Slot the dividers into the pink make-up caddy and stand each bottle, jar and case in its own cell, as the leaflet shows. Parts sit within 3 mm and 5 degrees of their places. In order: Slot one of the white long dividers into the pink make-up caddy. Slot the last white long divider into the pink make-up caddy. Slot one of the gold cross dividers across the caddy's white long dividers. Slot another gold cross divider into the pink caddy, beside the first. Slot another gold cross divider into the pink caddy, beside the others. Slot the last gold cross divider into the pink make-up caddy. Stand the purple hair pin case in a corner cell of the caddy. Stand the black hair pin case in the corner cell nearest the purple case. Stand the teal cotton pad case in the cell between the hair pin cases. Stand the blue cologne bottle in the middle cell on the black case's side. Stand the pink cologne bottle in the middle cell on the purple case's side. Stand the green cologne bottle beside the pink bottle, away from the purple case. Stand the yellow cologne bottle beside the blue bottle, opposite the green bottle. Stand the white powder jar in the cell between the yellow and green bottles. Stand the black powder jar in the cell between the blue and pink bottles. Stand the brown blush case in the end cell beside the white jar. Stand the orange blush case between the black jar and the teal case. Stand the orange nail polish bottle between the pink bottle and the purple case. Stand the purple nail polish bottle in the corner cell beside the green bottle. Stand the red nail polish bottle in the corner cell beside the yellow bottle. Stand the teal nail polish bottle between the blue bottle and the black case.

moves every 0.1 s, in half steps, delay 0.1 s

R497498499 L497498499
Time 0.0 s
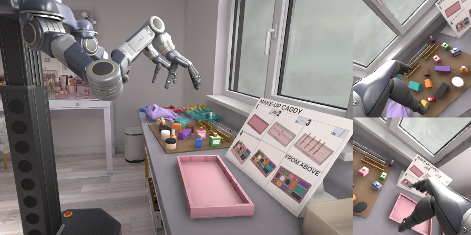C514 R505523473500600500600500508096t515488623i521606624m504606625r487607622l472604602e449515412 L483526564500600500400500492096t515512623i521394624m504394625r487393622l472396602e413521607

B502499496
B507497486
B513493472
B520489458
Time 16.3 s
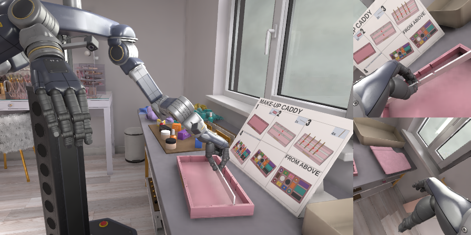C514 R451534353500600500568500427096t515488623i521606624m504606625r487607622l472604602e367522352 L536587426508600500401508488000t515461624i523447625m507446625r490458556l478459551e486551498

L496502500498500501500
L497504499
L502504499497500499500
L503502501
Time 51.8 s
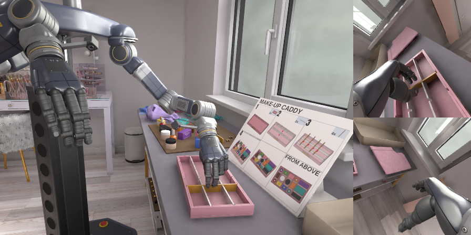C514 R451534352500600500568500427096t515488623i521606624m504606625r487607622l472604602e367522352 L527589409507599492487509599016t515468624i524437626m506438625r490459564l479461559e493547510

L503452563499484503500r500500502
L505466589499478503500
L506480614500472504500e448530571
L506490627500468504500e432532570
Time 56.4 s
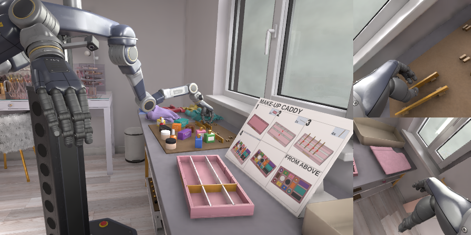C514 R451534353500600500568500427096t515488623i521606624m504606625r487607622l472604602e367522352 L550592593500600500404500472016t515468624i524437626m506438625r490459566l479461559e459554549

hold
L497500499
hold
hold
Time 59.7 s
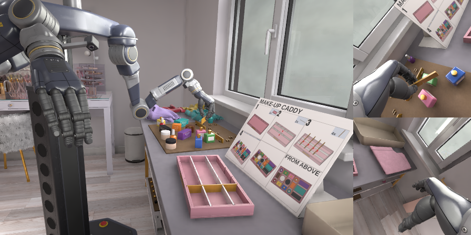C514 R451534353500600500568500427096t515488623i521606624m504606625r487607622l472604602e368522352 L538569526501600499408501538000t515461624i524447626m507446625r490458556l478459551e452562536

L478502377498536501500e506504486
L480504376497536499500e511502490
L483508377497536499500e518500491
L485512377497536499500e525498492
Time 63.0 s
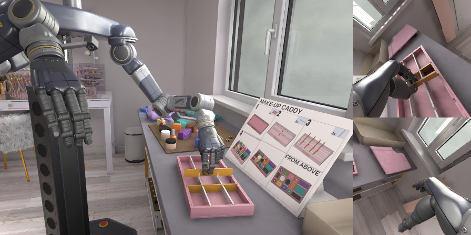C514 R451534353500600500568500427096t515488623i521606624m504606625r487607622l472604602e367522352 L526587420504600495485506599000t515461624i524447626m506446625r490457555l478458550e486552515

L498500496
L497502499
L497504504501500502500
L496502506499500503500
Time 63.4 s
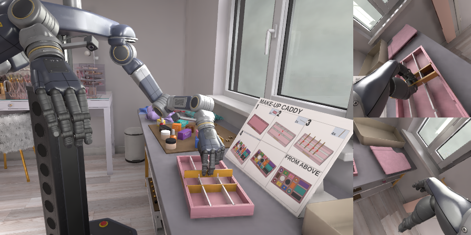C514 R451534353500600500568500427096t515488623i521606624m504606625r487607622l472604602e367522352 L526588419504600495485506599000t515461624i524447626m506446625r490457555l478458550e486552515

L498502505499500503500
L500502504499500503500
L498502501499500503500
L500502500
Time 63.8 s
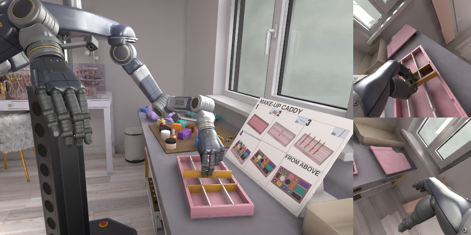C514 R450534353500600500568500427096t515488623i521606624m504606625r487607622l472604602e367522352 L526589420501600495485505599000t515461624i524447626m506446625r490457555l478458550e486552515

L501502497501500502500
L502502499
L499504503499500503500
L500504504
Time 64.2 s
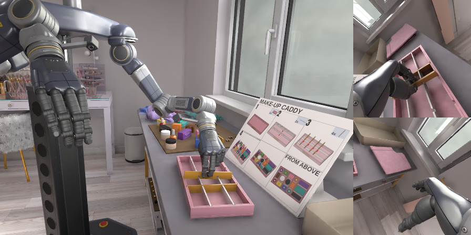C514 R451534353500600500568500427096t515488623i521606624m504606625r487607622l472604602e367522352 L526589419500600495485505599000t515461624i524447626m506446625r490457555l478458550e486552514

hold
hold
hold
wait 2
L497500504
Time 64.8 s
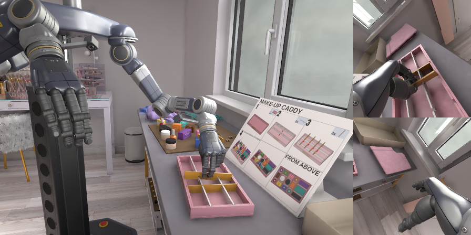C514 R450534353500600500568500427096t515488623i521606624m504606625r487607622l472604602e367522352 L526590420499600495484505599000t515461624i524447626m506446625r490457555l478458550e486552514

hold
hold
L499496503501500497500
L499490503
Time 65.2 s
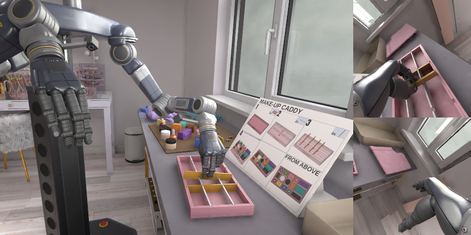C514 R451534353500600500568500427096t515488623i521606624m504606625r487607622l472604602e367522352 L526590420499600494484505599000t515461624i524447626m506446625r490457555l478458550e486552515

L502488504501502497500
L504488503501502497500
L501494502502500495500
L499500503502500495500
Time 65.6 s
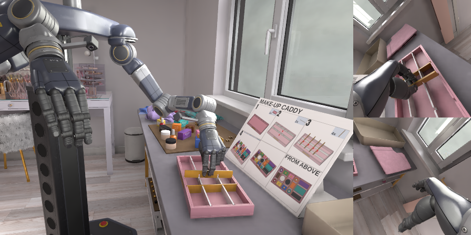C514 R450534353500600500568500427096t515488623i521606624m504606625r487607622l472604602e367522352 L526588420501600495485505599000t515461624i524447626m506446625r490457555l478458550e487552515

L497502504500500496500
L498502505500500496500
L499502503
L500502500499500498500
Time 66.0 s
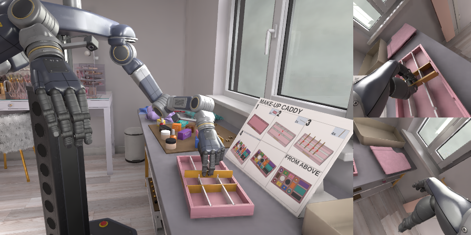C514 R450534353500600500568500427096t515488623i521606624m504606625r487607622l472604602e367522352 L526589420504600496486504599000t515461624i524447626m506446625r490457555l478458550e486552515

L499502498499500498500
L499504498501500497500
L498506501
L497506504
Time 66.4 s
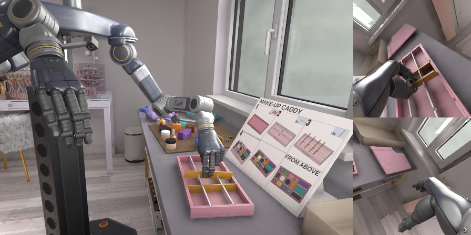C514 R450534353500600500568500427096t515488623i521606624m504606625r487607622l472604602e367522352 L526589420506600496486504599000t515461624i524447626m506446625r490457555l478458550e486552515

hold
hold
L497494504
L497488504499500498500
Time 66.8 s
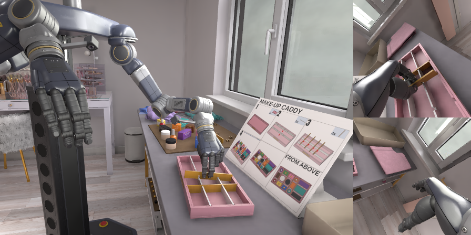C514 R451534353500600500568500427096t515488623i521606624m504606625r487607622l472604602e367522352 L526590420506600496486504599000t515461624i524447626m506446625r490457555l478458550e485553515

L497482504496500493500
L497478504493500490500
L495482503492502488500
L495490503494502487500
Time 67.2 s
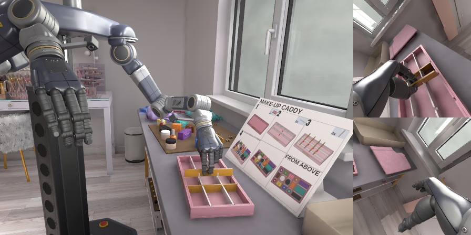C514 R450534353500600500568500427096t515488623i521606624m504606625r487607622l472604602e367522352 L526587420510599494486508599000t515461624i524447626m506446625r490457555l478458550e484554516

L496494502
hold
hold
hold
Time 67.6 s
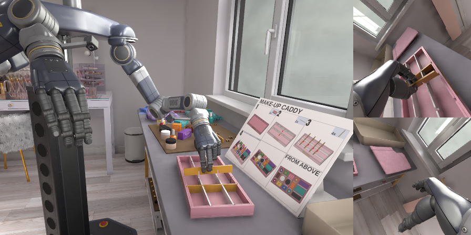C514 R451534353500600500568500427096t515488623i521606624m504606625r487607622l472604602e367522352 L526585420516598491487511599000t515461624i524447626m506446625r490457555l478458550e481555517

L501500502498498501500
L502504499498496501500
hold
L500504500498498501500
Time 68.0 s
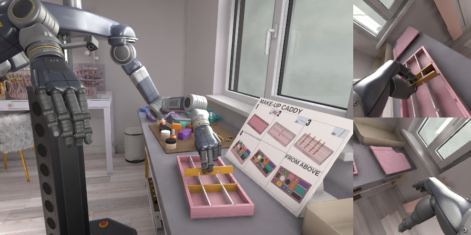C514 R450534353500600500568500427096t515488623i521606624m504606625r487607622l472604602e367522352 L526586420515598491486512598000t515461624i524447626m506446625r490457555l478458550e481555517

L501504502
L499504503
L498502505
L498502505t501489496
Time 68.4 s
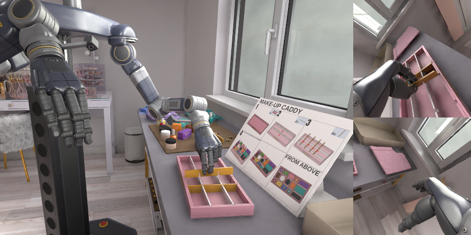C514 R451534353500600500568500427096t515488623i521606624m504606625r487607622l472604602e367522352 L526587420515598490485512598000t515461624i524447626m506446625r490457555l478458550e481556517

hold
L499502498
L498502496
L498502496
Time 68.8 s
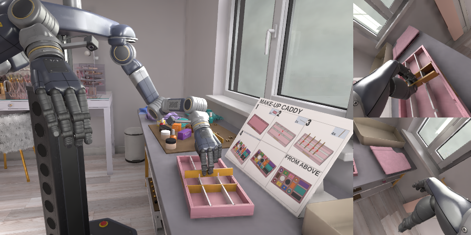C514 R450534353500600500568500427096t515488623i521606624m504606625r487607622l472604602e367522352 L526588420515598490485512598000t515461624i524447626m506446625r490457555l478458550e480556517

L496502502501500502500
L496502504499500503500
L496502506499500503500
L498502505499500503500
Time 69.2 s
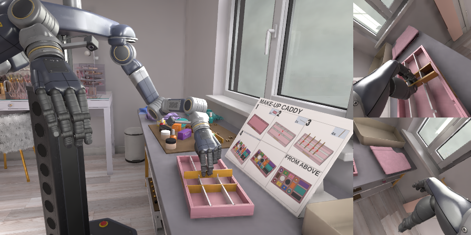C514 R451534353500600500568500427096t515488623i521606624m504606625r487607622l472604602e367522352 L526588420514599490485512598000t514461624i524448625m506446625r490457555l478458550e480556517

L499502503499500503500
L500502500499500503500
L501502497499500503500
L501502497
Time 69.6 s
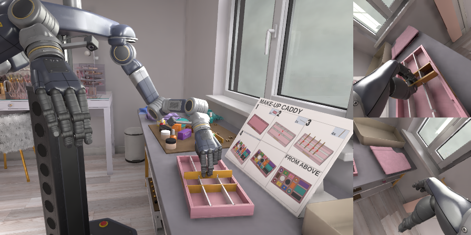C514 R450534353500600500568500427096t515488623i521606624m504606625r487607622l472604602e367522352 L526589420511599490484512598000t514461624i524448625m506446625r490457555l478458550e480556517

L501504502501500502500
L500504504
hold
L499500503e504498504
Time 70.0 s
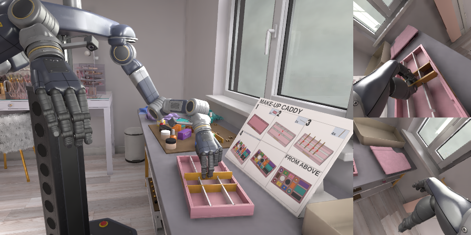C514 R451534353500600500568500427096t515488623i521606624m504606625r487607622l472604602e367522352 L526590420510599490484511598000t514461624i524448625m506446625r490457555l478458550e481556516

Le504496504
hold
hold
L499502503
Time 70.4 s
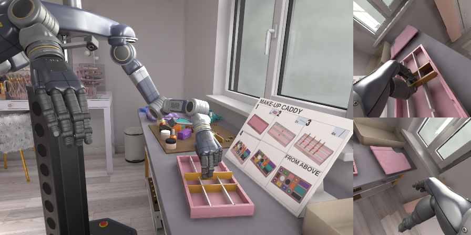C514 R450534353500600500568500427096t515488623i521606624m504606625r487607622l472604602e367522352 L526590420510599490484511598000t514461624i524448625m506446625r490457555l478458550e481555517

L499504503498500501500
L499508503
L499512503497500499500
L499514503
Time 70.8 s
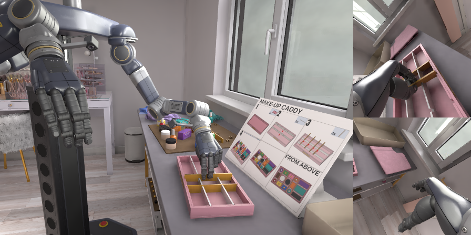C514 R451534353500600500568500427096t515488623i521606624m504606625r487607622l472604602e367522352 L526592420510599489484513598000t514461624i524448625m506446625r490457555l478458550e480556517

L499512503498500501500
L499508503498500501500
L499504503
L499502503498500501500
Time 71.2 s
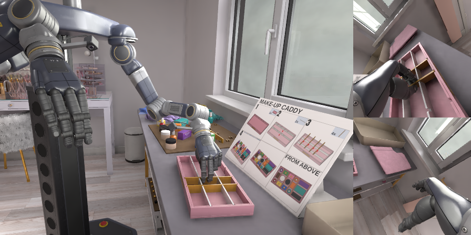C514 R451534353500600500568500427096t515488623i521606624m504606625r487607622l472604602e367522352 L526594420510599488484514598000t514461624i524448625m506446625r490457555l478458550e479557517

hold
Lt503489496m500506497
hold
Lt502492497i499505498m500504498
Lt500497499i500502499m499501499
Lt500501500i500499500m499499500
Lt500502500i500498500m500498500
Lt500503500i500497500m500497500
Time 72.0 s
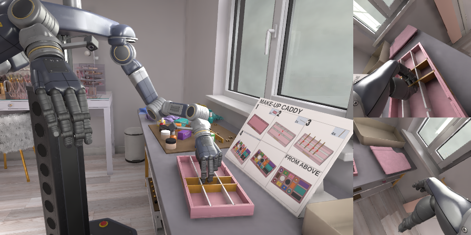C514 R450534353500600500568500427096t515488623i521606624m504606625r487607622l472604602e367522352 L526595420509599487484514598002t515462624i524446626m506445625r490457555l478458550e479557517

Lt500504500i500496500m500496500
Lt500505500i499493500m500495500r500501504l500502503
Lm500496500l501503504
Lt500502501r500502507l500501504
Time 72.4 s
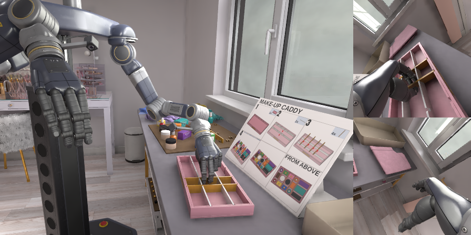C514 R451534353500600500568500427096t515488623i521606624m504606625r487607622l472604602e367522352 L526595420509599487484514598014t514468624i524439625m506439625r490458558l478460553e479557517

Lr500501503l501500502
L501496502r500500502l500500502
L499488503r500500502
L499476503l500500502
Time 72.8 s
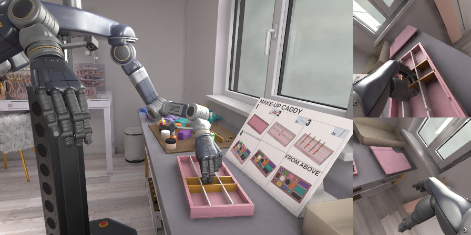C514 R451534353500600500568500427096t515488623i521606624m504606625r487607622l472604602e367522352 L526594420509599487484514598016t514468625i523438626m506438625r490459562l478460556e479557517

L502460508500498500500r500500502
L503450519500494500500r500500502l501500502
L507450541499484503500r500500502
L515458566500474504500
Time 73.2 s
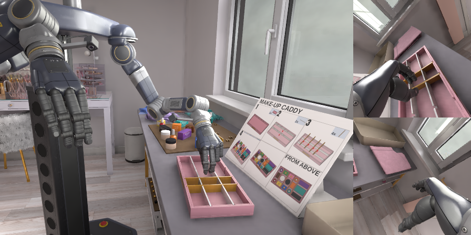C514 R451534352500600500568500427096t515488623i521606624m504606625r487607622l472604602e367522352 L527584424509599488478514596016t515468625i523438626m506438625r490459565l479460558e479557520

L522472592499464507500l500500501e460518531
L526486610500456509500e444524531
L528494618500452509500l500501501e436524519
L529496620502450508500e437520509
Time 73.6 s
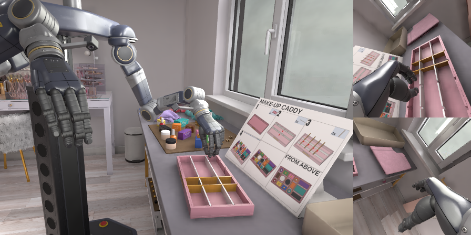C514 R451534353500600500568500427096t515488623i521606624m504606625r487607622l472604602e367522352 L532580444508599489452513587016t515468625i523438626m506438625r490459566l478460559e470560525

L530496622502450508500e445516503
L531496623502450508500e458512501
L531496623502450508500e469508500
L530496622504450507500e479504502
